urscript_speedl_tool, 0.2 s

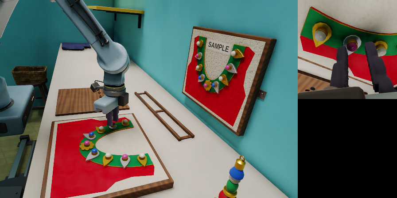R -85 323 545, 2 100 -1, -40 0 -92, 23. Base. Camera 385, 3 41 91, 100 -8 0

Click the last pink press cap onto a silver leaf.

speedl(in_tool([-0.033, -0.006, -0.116, 0.00, 0.00, 0.00]), a=5)
rq_move(33)
set_base([0.000, 0.000, 0.00])
